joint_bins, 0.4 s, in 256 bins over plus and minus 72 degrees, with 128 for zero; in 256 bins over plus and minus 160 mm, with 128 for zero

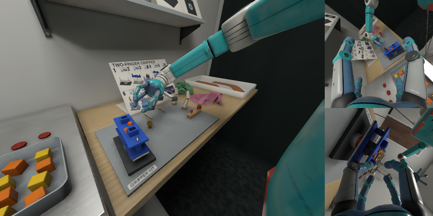R joints 65 58 -94 68 -7 76 77, 450 -232 1015, -27 91 -33, 20 38 90, 37, tips 0 -25 123, 25 0 123, 0 25 124, -25 0 123. L joints 51 42 -16 111 -75 77 -114, 419 93 1265, 1 -89 -46, -100 -1 0, 126, tips 0 73 123, 73 0 123, 0 -73 123, -73 0 123. Torso joints 559. Base. Head -42 28. Camera 144 -61 1182, 66 -59 -47, -67 -74 0

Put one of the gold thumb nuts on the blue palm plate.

147 130 119 139 97 121 108 74 128 128 128 128 128 128 128 128 128 128 128 128 128 128 128 128 128 128 128 255 128 128 128 128 128 128 128 128 128 128 128 128 128 128 128 128 128 128
